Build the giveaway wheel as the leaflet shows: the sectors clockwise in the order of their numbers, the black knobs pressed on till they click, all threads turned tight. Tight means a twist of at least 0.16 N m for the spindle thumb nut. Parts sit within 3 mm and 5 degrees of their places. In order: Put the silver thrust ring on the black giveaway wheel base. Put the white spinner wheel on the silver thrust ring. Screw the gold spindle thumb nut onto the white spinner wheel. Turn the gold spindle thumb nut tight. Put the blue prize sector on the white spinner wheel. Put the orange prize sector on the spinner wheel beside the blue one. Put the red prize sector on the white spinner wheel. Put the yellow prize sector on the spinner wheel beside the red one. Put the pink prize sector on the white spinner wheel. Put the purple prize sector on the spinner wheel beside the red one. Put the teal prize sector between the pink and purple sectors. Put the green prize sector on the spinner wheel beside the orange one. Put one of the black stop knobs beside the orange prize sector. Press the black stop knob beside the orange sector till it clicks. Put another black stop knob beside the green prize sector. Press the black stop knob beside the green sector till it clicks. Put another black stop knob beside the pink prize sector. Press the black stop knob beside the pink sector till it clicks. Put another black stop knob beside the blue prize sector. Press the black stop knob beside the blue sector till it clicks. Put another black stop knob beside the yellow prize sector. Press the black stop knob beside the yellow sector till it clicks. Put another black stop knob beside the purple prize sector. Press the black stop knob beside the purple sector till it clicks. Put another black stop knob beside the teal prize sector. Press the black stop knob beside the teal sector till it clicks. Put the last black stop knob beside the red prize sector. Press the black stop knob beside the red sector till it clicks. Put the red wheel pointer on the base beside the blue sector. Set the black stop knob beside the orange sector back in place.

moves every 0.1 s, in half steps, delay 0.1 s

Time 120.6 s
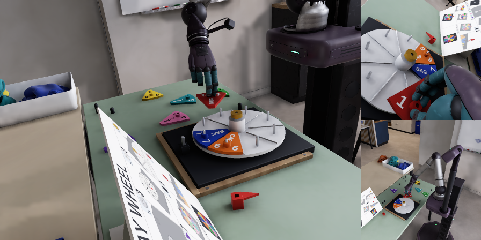C527 R514581457500600500514500401010t515535624i524561625m506559625r490542556l478541551e543460524

R531514478498452499500
R528528481501458498500
R520530487500470500500
R514522494500482500500
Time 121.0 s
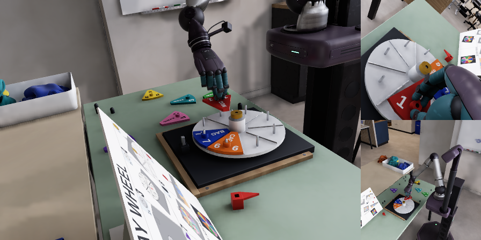C527 R518584453500600500538500407010t515535624i524561625m506559625r490542556l478541551e538464522

hold
hold
hold
hold
R498500501500492500500
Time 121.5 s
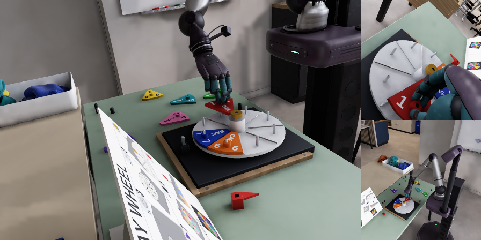C527 R519585453500600500541500409010t515535624i524561625m506559625r490542556l478541551e536465521

R496500501500484500500
R496506501500484500500
R499514502
R501528502
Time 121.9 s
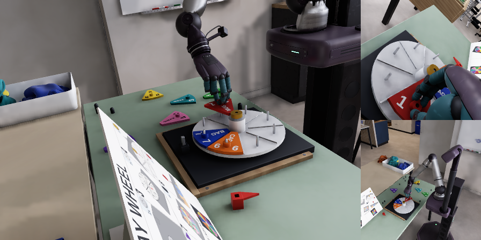C527 R518586453500600500548500412010t515535624i524561625m506559625r490542556l478541551e534467521

R501540502
R502542501
R502540501
R502526501t501515495i499490497m500494498r499501500l500501500
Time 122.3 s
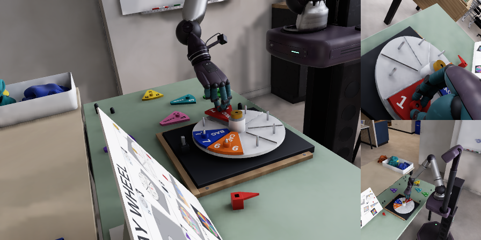C527 R518593453500600500548500412010t515535624i524561625m506559625r490542556l478541551e530471521

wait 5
R501500502
hold
hold
R501494502
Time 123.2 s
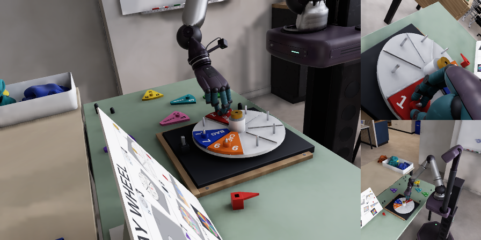C527 R518595453500600500548500412010t515535624i525560625m507559625r489543556l478542551e529473521

R501488502
R502488501500502500500
hold
R502502501
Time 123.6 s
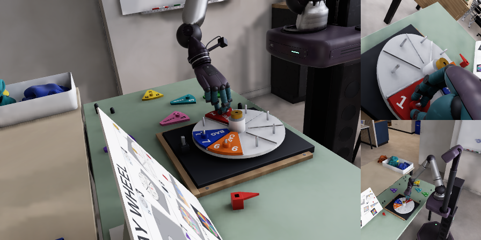C527 R518593453500600500547500412010t515535624i525560625m507559626r489543556l478542551e530472521

R501510502500502500500
hold
hold
hold
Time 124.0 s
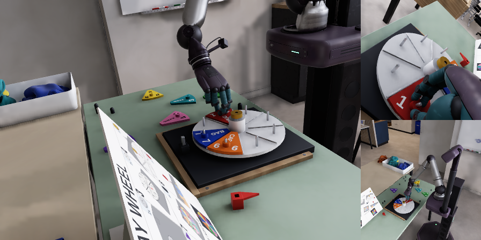C527 R518595453501600500547500411010t515535624i525560625m507559626r489543556l478542551e529473521

hold
R502494501
R502488501
R502488501501502504500t502514495i497490496
R502492501500506506500
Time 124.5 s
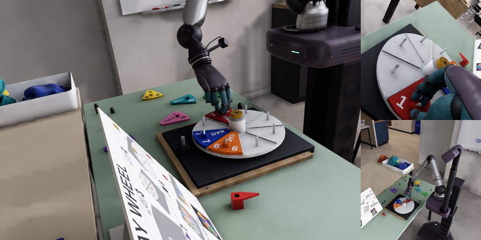C527 R518594453500600500546500411010t515535624i524560625m507559626r489543556l478542551e530472521

R502504501500506506500
R501514502
R501514502
R501510502499500502500
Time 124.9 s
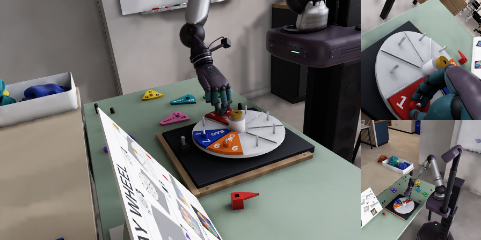C527 R518595453498600500544501410010t515534624i524560625m507559625r489543556l478542551e530472522

R501504502
hold
hold
R501496502
R501490502
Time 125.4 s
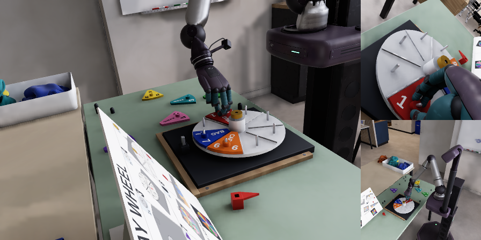C527 R518595453497600500544501410010t515534624i524560625m507559625r489543556l478542551e530472522

R501488502500498500500e509490492
R501492502
R501502502
R501510502
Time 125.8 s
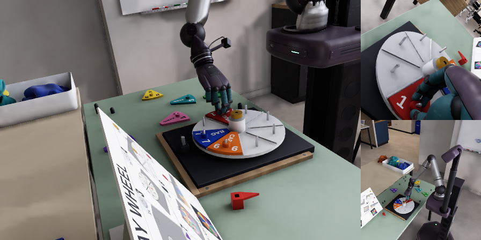C527 R518594453497600500545501411010t515534624i524560625m507559625r489543556l478542551e531471521

hold
hold
hold
hold
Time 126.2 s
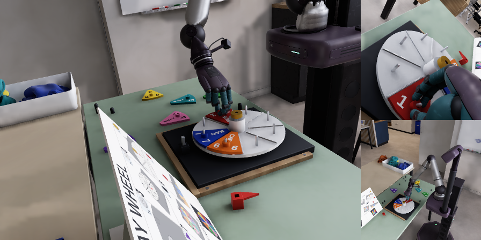C527 R518595453497600500545501411010t515534624i524560625m507559625r489543556l478542551e530472521

R499492502
R501484502
R501482502
hold
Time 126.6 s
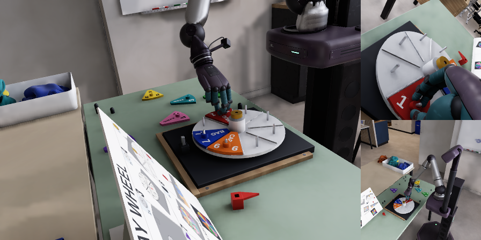C527 R518593453497600500545501411010t515534624i524560625m507559625r489543556l478542551e531471521

hold
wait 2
R500498500501500502500
R501500498500500506500
R501502498502498507500
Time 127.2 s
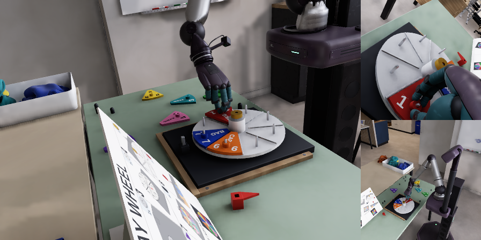C527 R518593453496600500545502411010t515534624i524560625m507559625r489543556l478542551e532470521

R502506499
R502508499
R502512501499500502500
R502510501
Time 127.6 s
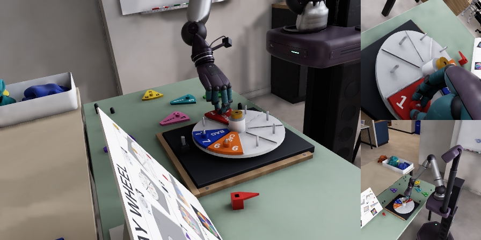C527 R518594453494600501546503411010t515534624i523560625m507558625r489543556l478542551e531470520

hold
R502498501
hold
hold
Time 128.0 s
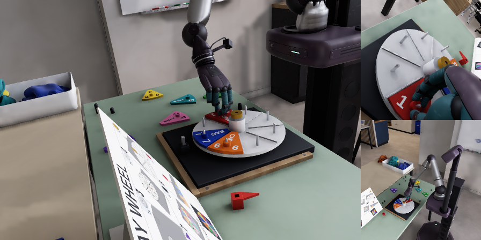C527 R518594453493600500545503411010t515534624i523560625m507558625r489543556l478542551e531470521

hold
hold
hold
R501488502
R501478502
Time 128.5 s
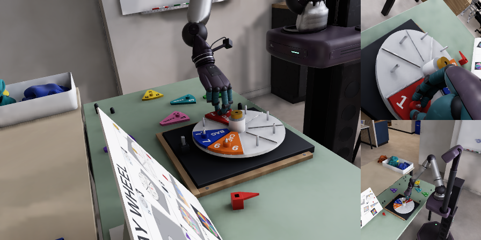C527 R518594453493600500545503411010t515534624i523560625m507558625r489543556l478542551e531470521

R502478501500502500500
R502488501500504500500
R502506501
R502520501
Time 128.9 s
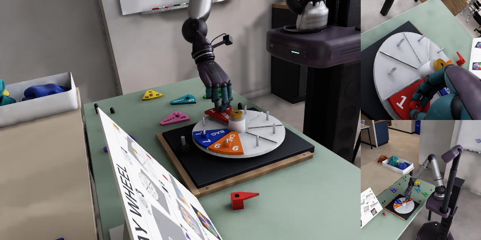C527 R518592453493600500544503410010t515534624i523560625m507558625r489543556l478542551e533468521

R502520501
hold
hold
Ri499492497
hold
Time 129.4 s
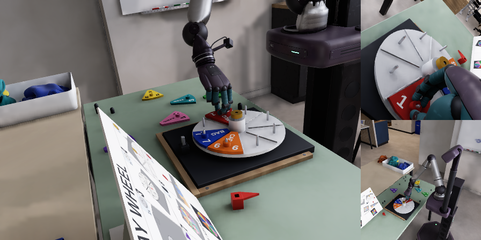C527 R518594453494600500544503410010t515534624i524560624m507558625r489543556l478542551e531470521

hold
R501490502
R501480502
R501478502500498500500
R502488501
R502506501
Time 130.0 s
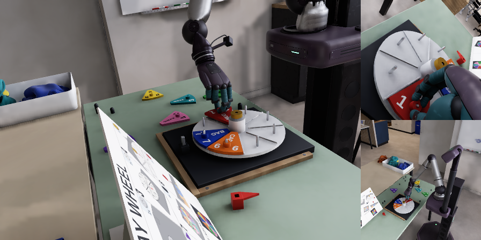C527 R518592453494600500544503410010t515534624i524560624m507558625r489543556l478542551e533468521

R502520501
R502520501
hold
hold
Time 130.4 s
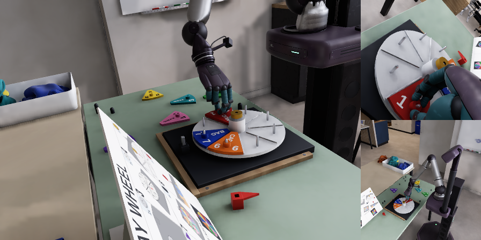C527 R518594453494600500545503411010t515534624i524560624m507558625r489543556l478542551e531470521

hold
R500492500
R502482501
R502480501500496500500
R501488502500492500500
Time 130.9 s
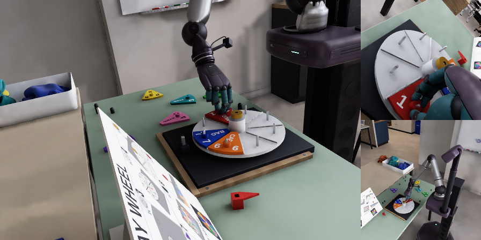C527 R518593453494600500545503411010t515534624i524560624m507558625r489543556l478542551e532469521

R501504502
R500518500
R502518501
hold
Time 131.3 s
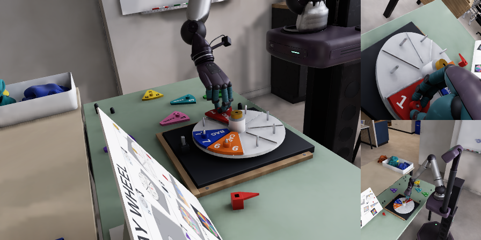C527 R518594453494600500548503412010t515534624i524560624m507558625r489543556l478542551e531471521

hold
Ri498492498m499494497
hold
hold
Rt501508498i500496499m500497499
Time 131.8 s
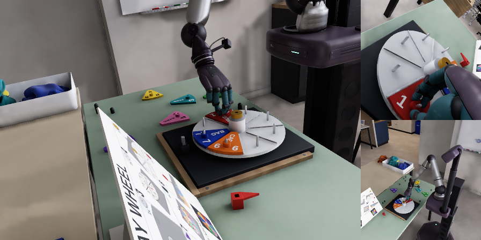C527 R518594453494600500548503412010t515534624i523560625m506558625r489543556l478542551e531471521

Rt501500500i501500500m501500500
R500498500t500498500i500502500m501502500
Rt500496500i500504500m500504500
Rt499492500i500509500m500511500r500499502l500499501
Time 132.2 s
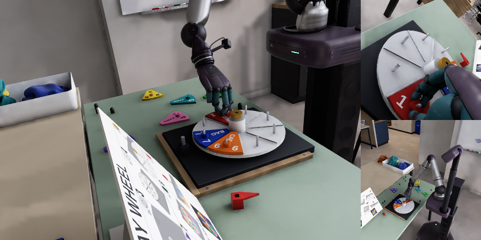C527 R518594453494600500548503412015t516531624i524562625m507560625r489543556l478542551e531471521

Ri500508500r500498504l501498505
Ri500504500m500506500r500499503l500499503
Rt500499500r500499506l501498503
Rl501498503
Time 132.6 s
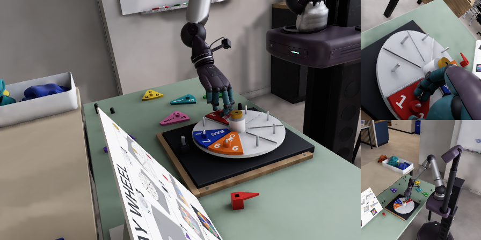C527 R518594453494600500548503412030t515524624i524569625m506569625r490541561l478540555e531471521

Rr500499505
Rr500500502
Rr500500502l500500502
R501480502
R501450502
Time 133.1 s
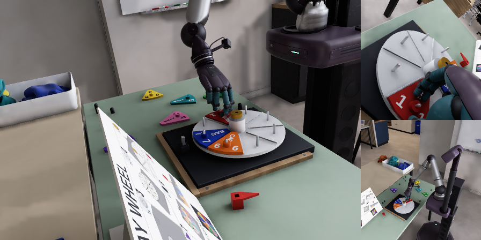C527 R518594453494600500548503412030t515524624i524569625m506569625r490540566l478538559e531471521

R488432520500508500500l501501501
R464438554500520500500
R438462588501534498500e546474542
R419484610499542498500e531492550
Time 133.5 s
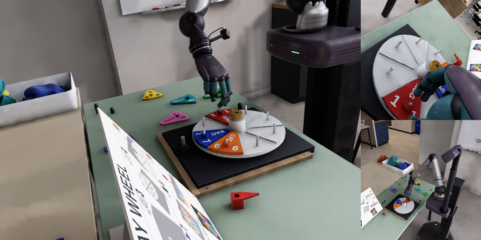C527 R515585457494600501542503410030t515525624i524569625m506569625r490540566l479539560e539464525

R412498619499546498500e521504552
R412506620499548498500
R413510623501548498500
R413512625501548498500
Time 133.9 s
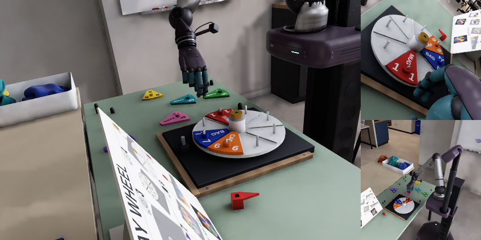C527 R501585475496600501518502402030t515525624i524569625m506569625r490540566l479539560e542465533

R411510622501548498500
R411510622499548498500
R411512622499548498500
R411512622498548499500
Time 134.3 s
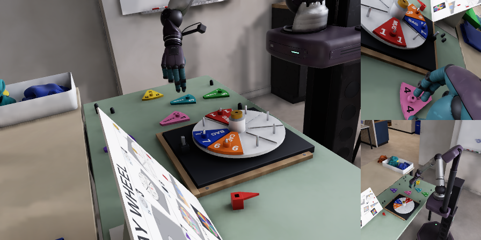C527 R486587495498600502491501400030t515525624i524569625m506569625r490540566l479539560e542470541

R413514623498548499500
R414516621500546500500
R414522621500546500500
R412526619500546500500
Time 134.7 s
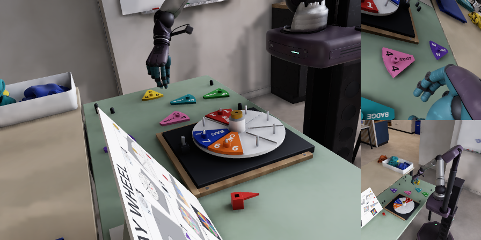C527 R471589515499600501466501406030t515525624i524569625m506569625r490540566l479539560e540476547

R421536609498542499500
R437548590498536499500
R457546563500524500500
R478532533500514500500
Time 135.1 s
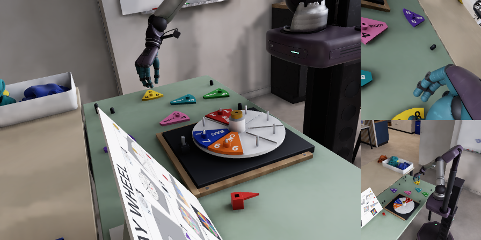C527 R459595532500600500445500416030t515525624i524569625m506569625r490540566l479539560e535486551

hold
hold
hold
hold
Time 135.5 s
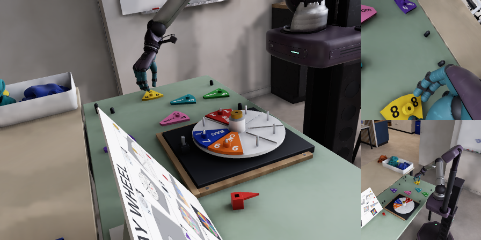C527 R457598535501600500442500419030t515525624i524569625m506569625r490540566l479539560e534488552

hold
hold
R502496499
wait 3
R503514497e493506496
R504530495t500505500i499495500m500495500
R504538493
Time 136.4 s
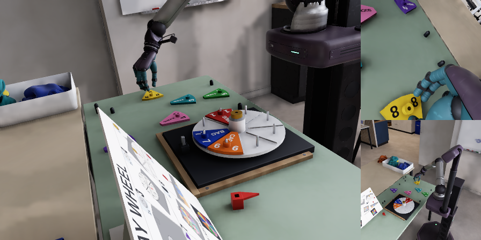C527 R457599534500600500442500419029t515525624i524569625m506569625r490540566l479539560e534489551

R505534497t500505500i500495500m500495500
R505520497t500505500i500495500m500495500
Rt500504500i500495500m500495500
R502502499t500505500i500495500m500495500
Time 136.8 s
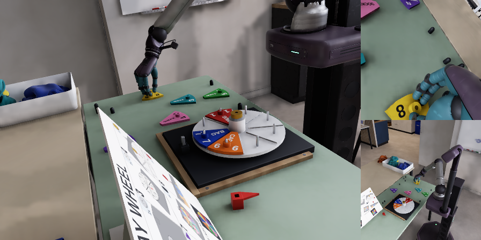C527 R457604534500600500442500419016t515531625i524562625m506562625r490540566l479539560e533491552

Rt500500499i500495500m500499500
Ri500497500
Rt501507498i499498499m500496498r500500499l500500499
Rt501514496i499497498m500494497r500500497l500500497
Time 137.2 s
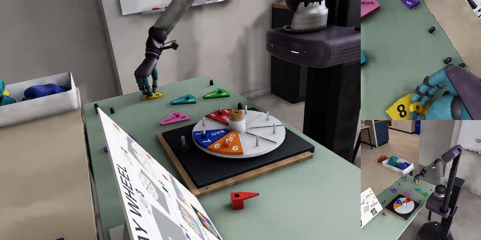C527 R457605534500600500442500419014t515531624i524558626m506561626r490540566l479539560e533491552

hold
Rt501512497i499496498r500500497l501500497
Rm499494498r500500497
R502480499i499495499l501501498
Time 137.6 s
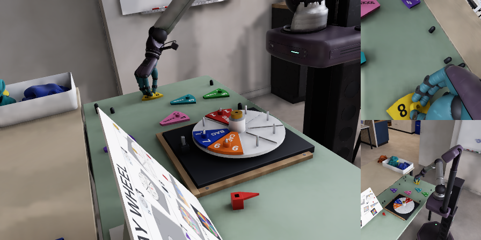C527 R457605534500600500442500419011t515534624i523559625m507560625r490540562l479539556e533491552

R502450499r500500497l500500498
R508424488501508502500
R516414467501522502500m500493497r500501497l500500498
R528426446500536500500
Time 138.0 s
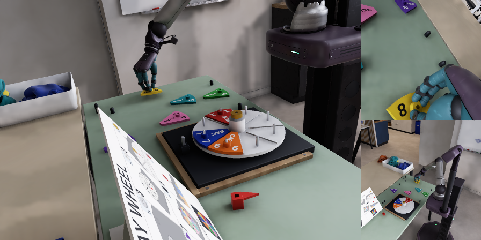C527 R458596532500600500439500421011t515534624i523559625m506560625r490540559l479539554e536484550

R534444431500546500500
R538464425500550500500t500513496i499494498r500501498l500501498
R540476424500552500500t500514496m499492497
R542482425500552500500t501515495i499493497l500501499
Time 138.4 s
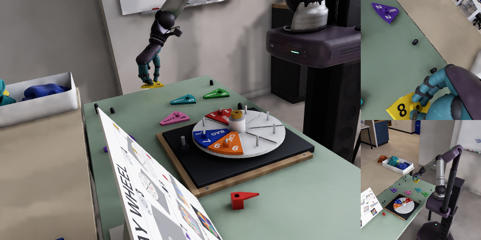C527 R463588521500600500420500440010t515534624i523558625m506560625r490542557l478541551e542471544

R542484425500552500500r500501499l500501499
R540488424500552500500t501507498i500497499m500497499
R540490424500552500500r500501499
R535492435500544500500t500495503i501500502m501500502r500498510l501498509
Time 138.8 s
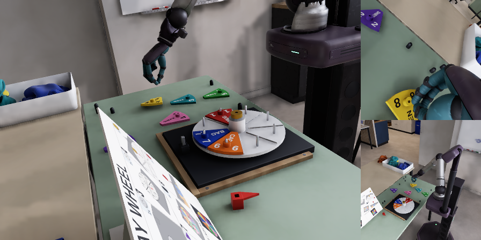C527 R469586509500600500406500466000t515545621i523554624m506553623r490542556l478542551e545465538

R524494459t500496503m501499502
R514496481t499498503i500498501m500498502
Rt500502501i500496500m500497501
Rt500505498i499496499m500497499
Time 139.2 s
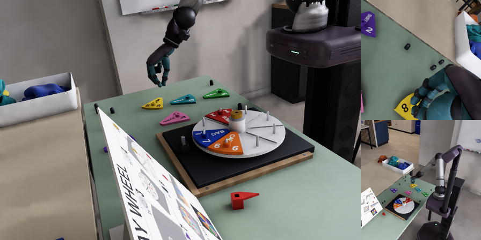C527 R472586504500600500403500478000t515541625i524553626m506552626r490540566l479539560e546463536

Rt501512495i498493497m500494496r500500497l500500497
Rt501515494i498492497m499493496l501500497
R502500501500498500500t501510497i499495499m499495498l501500498
R499500502500488500500t501501499i500502500m500503500r500500501l501500501
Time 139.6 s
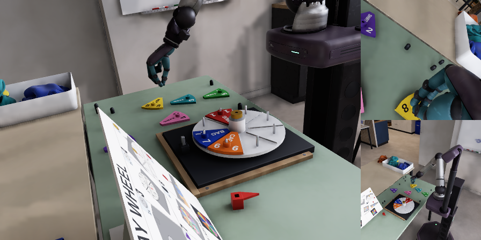C527 R472586504500600500403500477000t515544624i524551625m506550625r490540563l479539557e546463536

R497504503500476500500t500488500i501510500m500513500r500500502l500500502
R492506506500464500500t500482500i501513499m500516500
R490508506500458500500t500483501i500516500m500515501r500500502l500500502
R490508506500454500500
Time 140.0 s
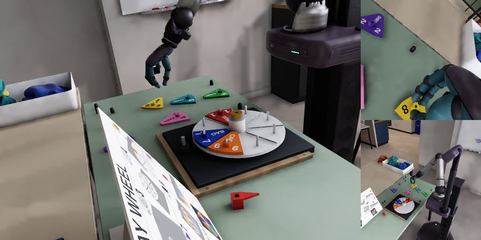C527 R471587504500600500408500462022t515528624i524564625m506566625r490540565l479539559e545465538

R492508506500452500500
R491508508500450500500
R491508508500450500500
R490508506500450500500
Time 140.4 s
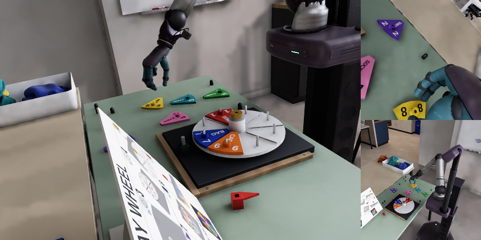C527 R469588505500600500422500438030t515524625i524570625m506569626r490540566l479539560e543469541

R490508506498452499500
R490508506498452499500
R490510506500452500500
R490510506500452500500
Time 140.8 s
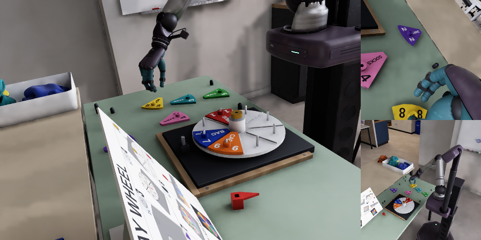C527 R467590506500600500441500419030t515524625i524570625m506569626r490540566l479539560e539474543

R492510506500450500500
R492508506500450500500
R491508508500452500500e470536498
R490508506500452500500
